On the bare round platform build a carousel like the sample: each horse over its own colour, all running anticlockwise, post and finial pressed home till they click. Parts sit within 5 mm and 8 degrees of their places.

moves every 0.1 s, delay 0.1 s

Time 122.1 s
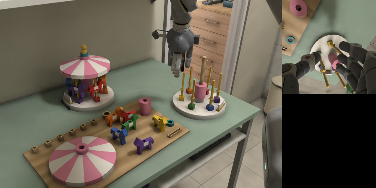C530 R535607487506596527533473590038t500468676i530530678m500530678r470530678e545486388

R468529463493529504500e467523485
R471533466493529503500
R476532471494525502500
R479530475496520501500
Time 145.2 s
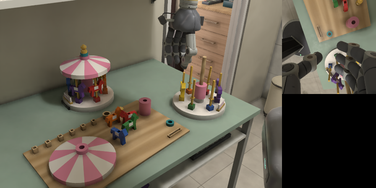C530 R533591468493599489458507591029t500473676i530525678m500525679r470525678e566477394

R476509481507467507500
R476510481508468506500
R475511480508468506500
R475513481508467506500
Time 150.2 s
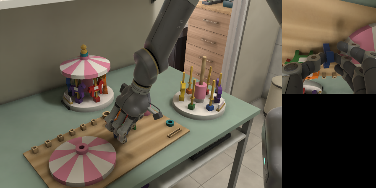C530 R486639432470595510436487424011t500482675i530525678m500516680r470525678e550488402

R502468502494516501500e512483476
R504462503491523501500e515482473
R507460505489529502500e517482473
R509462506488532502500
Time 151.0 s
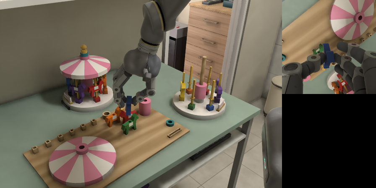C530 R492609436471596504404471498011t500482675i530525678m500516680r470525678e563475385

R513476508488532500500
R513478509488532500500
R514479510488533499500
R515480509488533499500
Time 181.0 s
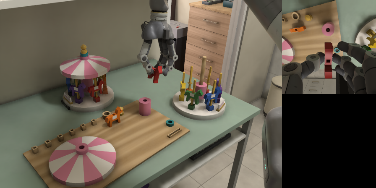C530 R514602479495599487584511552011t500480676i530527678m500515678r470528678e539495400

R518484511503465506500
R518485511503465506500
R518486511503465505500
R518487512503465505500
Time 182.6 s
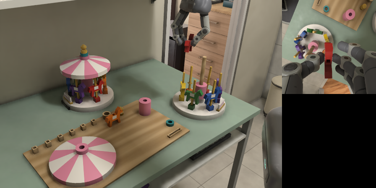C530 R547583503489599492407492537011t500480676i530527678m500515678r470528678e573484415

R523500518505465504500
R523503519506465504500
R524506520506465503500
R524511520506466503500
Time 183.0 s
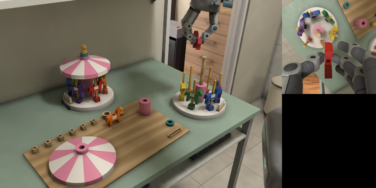C530 R558584511486599493403485483011t500480676i530527678m500515678r470528678e580486421

R522518519506466503500
R518527516506467503500
R514532513506469503500
R509532508505475502500e507512513
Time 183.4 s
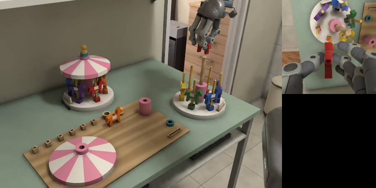C530 R567593519485599494425485436011t500480676i530527678m500515678r470528678e587491429

R504527503504483501500e503509509
R501519501503489501500e502505506
R501511500502494501500
R501505500
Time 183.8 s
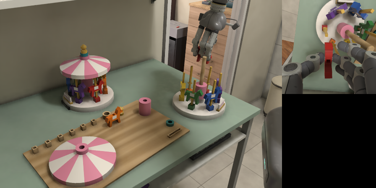C530 R568604521484599495444487418011t500480676i530527678m500515678r470528678e589496434

R500502499500500500500
hold
hold
R504499497501500500500
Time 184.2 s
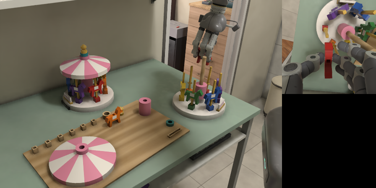C530 R569605521484599495444487418011t500480676i530527678m500515678r470528678e590496435

R510500492501500499500
R516500488502500499500
R518502486503500499500
R514507490
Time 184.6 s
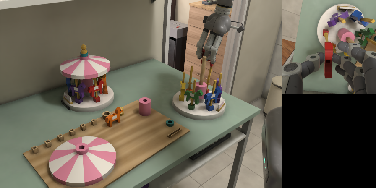C530 R574605517485599498444490418011t500480676i530527678m500515678r470528678e591493432

R506513495
R501514499500500499500
R500510500
R500507499
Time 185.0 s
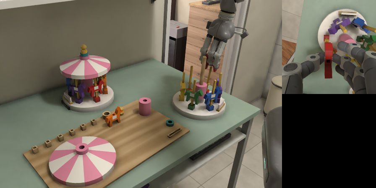C530 R576610515486599499444491417011t500480676i530527678m500515678r470528678e592492430

R500510499
R499517500
R499523501e504510510
R498527500e508511512
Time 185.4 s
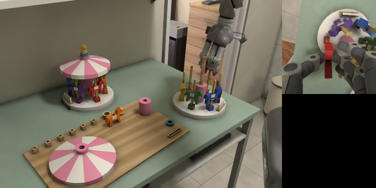C530 R576616515486599499444491418011t500480676i530527678m500515678r470528678e592494432

R499528500
R498526500
R498523500
R499516499
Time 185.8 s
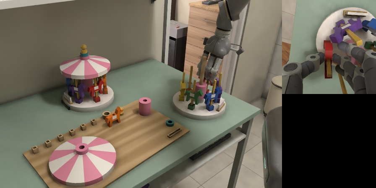C530 R575629515486599499444491418011t500480676i530527678m500515678r470528678e594499438

R500508500
R500503500
hold
hold
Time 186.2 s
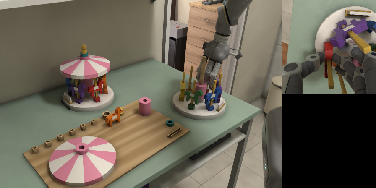C530 R575632515486599499444491418011t500480676i530527678m500515678r470528678e594501440

Rt500499500m500495498
Rt500499500m500498500
R500500500500499500500i500501500m500501500r500501500
Rt500499500i500503500m500503500r500503500
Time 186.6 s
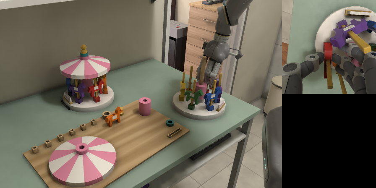C530 R575632515486599499444491417013t500478676i530527678m500515678r470528678e594501440

Rt500498500i500504500m500504500r500504500
R500499499t500496500i500505500m500505500r500505500
R500493499500501500500t500493500i500502500m500510500r500503500
R500486500i500498500r500499500
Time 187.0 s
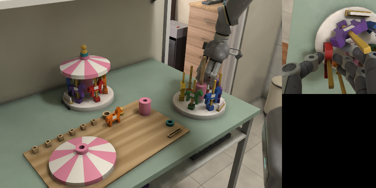C530 R575632515486599499445491417020t500475677i530531678m500519678r470532678e594501440

R500478500t500496499i500495500r500496500
R500473500r500494500
R500471500r500496500
R500470500
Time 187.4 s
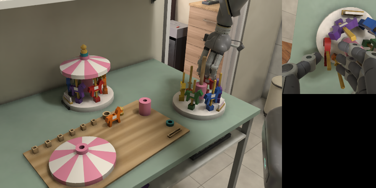C530 R575621515486599499444492417032t500471676i530527678m500527678r470528678e594497436

R500471500
R500471500499501500500
R499469500499505500500
R498466500498510500500
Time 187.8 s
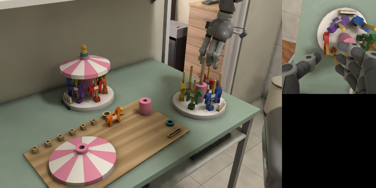C530 R575608515486599499443491419033t500471676i530527678m500527678r470527678e594492431

R493461498495519500500
R488458496493528500500
R481462494492533500500
R476469490492535499500
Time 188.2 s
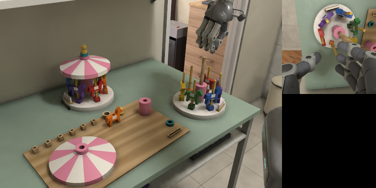C530 R571591514485599497419486443033t500470676i530527678m500527678r470527678e592487425

R474478487491535498500
R472484485491535499500
R473491484492535498500
R474495483491535497500
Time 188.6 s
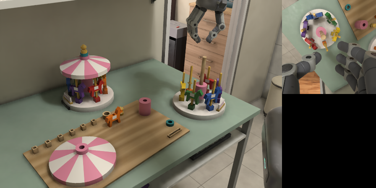C530 R560581508484598493401484496033t500470676i530527678m500527678r470527678e585484420

R474498483491535497500
R475501484492534497500
R477503483492535497500
R478504484491535497500
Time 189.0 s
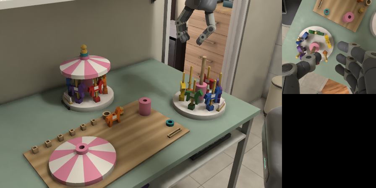C530 R548581500484598488413492549033t500470676i530527678m500527678r470527678e578483416

R478505485491534496500
R478507485491534495500
R478508484491535495500
R479508485491535495500
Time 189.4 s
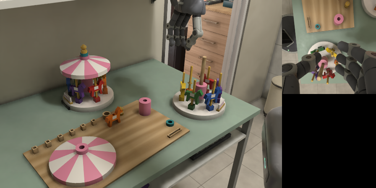C530 R538584493483597484451506587033t500470676i530527678m500527678r470527678e572483414

R480509486491534495500
R480511486491534494500
R480512486491535494500
R480511487491535494500e480506495
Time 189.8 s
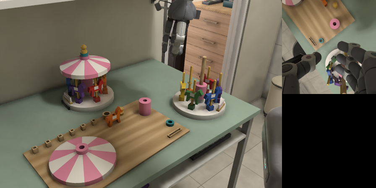C530 R529588486482596480504521598033t500470676i530527678m500527678r470527678e565485412

R480512488491534493500e479508496
R479514487491534492500
R479514488491534492500
R480514489490534492500
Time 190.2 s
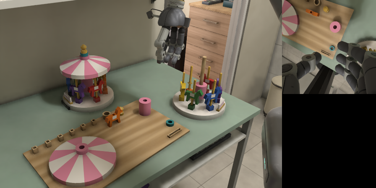C530 R520594481481595476555530578033t500470676i530527678m500527678r470527678e557488410

R479516490490533492500
R479518490491533491500
R478518489491534491500
R478519490491533491500
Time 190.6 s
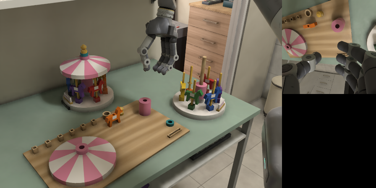C530 R511601476481594472589529535033t500470676i530527678m500527678r470527678e547493409

R478521492490533490500
R477522493490533490500
R475525493490533490500
R473527493491532489500
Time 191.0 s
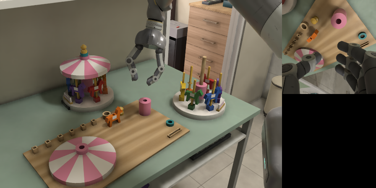C530 R500611472480592467597515482033t500470676i530527678m500527678r470527678e536502408

R473530496491531489500
R473531498491529490500
R476528499493523492500
R481523501496516495500
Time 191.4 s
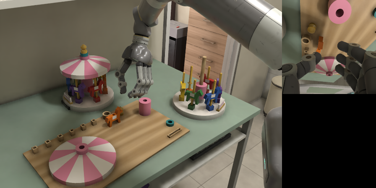C530 R488624470480591464580494440033t500470676i530527678m500527678r470527678e525516409

R488516501498510497500
R493510501499506498500
R497504501
hold
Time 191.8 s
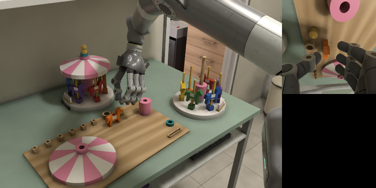C530 R483630471479591463570488429033t500470676i530527678m500527678r470527678e521525410

R500499500500500501500
hold
R500501500t500502500i500498500m500498500r500498500
R497506497t500504499i500497499
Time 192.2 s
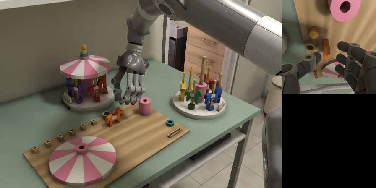C530 R483630471478591463570488429033t500470676i530527678m500527678r470527678e521525410

R495512495t500502500i500499500
R492518492t500504499i500497499m500498500r500498500
R491520491t500499500i500501500m500501500r500501500
R493517493t500500501i500501500m500501500r500500501
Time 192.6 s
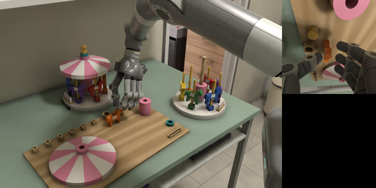C530 R480636468478590463570488430027t500474675i530524678m500525678r470525678e519527409

R496510496t500499501i500501500m500501500
R498504499
R500501500
Rr500500499
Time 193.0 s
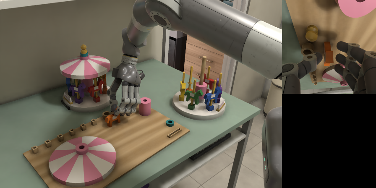C530 R479641467479591463570488429029t500473676i530525678m500526678r470525679e518530409

hold
Rt500509500m500495501
hold
Rm500494501
Rm500493499
Rt500501500m500492499
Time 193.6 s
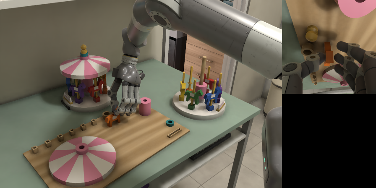C530 R479640467478591463570488429017t500480676i530525678m500521679r470525678e518530409

Rm500492498
Rm500492498
Rt500502499m500492498
Rt500503499
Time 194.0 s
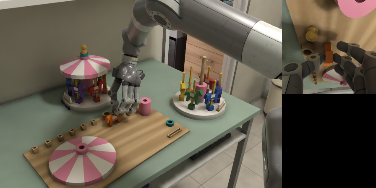C530 R479640467478591463570488429012t500480676i530525678m500516679r470525678e518530409

Rt500505498m500493498
Rt500507498
Rt500508497
hold
